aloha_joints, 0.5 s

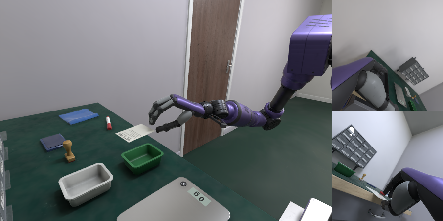R joints -22 17 30 130 -18 -26 46, 607 -752 21, 73 -37 -57, 47 -33 82, 23, tips 26 57 217, 37 107 219, 7 106 219, -22 108 213, -48 111 191. L joints 8 15 -13 140 34 -57 83, 636 68 182, 23 -97 -11, -96 -24 11, 168, tips 26 18 216, 37 -182 218, 7 -183 219, -22 -184 213, -49 -181 180. Torso joints 416. Camera 1084 -145 389, -62 -70 -36, -76 65 2
[0.137, 0.266, -0.222, 2.438, 0.601, -0.988, 1.456, 1.00, 0.026, 0.018, 0.216, 0.037, -0.182, 0.218, 0.007, -0.183, 0.219, -0.022, -0.184, 0.213, -0.049, -0.181, 0.180, -0.379, 0.293, 0.517, 2.270, -0.306, -0.455, 0.802, 0.14, 0.026, 0.057, 0.217, 0.037, 0.107, 0.219, 0.007, 0.106, 0.219, -0.022, 0.108, 0.213, -0.048, 0.111, 0.191, 0.416]

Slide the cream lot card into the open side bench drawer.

[0.138, 0.265, -0.222, 2.439, 0.599, -0.989, 1.457, 1.00, 0.026, 0.018, 0.216, 0.037, -0.182, 0.218, 0.007, -0.183, 0.219, -0.022, -0.184, 0.213, -0.049, -0.181, 0.180, -0.268, 0.134, 0.498, 2.161, -0.579, -0.232, 0.831, 0.14, 0.026, 0.057, 0.217, 0.037, 0.106, 0.219, 0.007, 0.107, 0.219, -0.022, 0.108, 0.213, -0.048, 0.111, 0.191, 0.415]
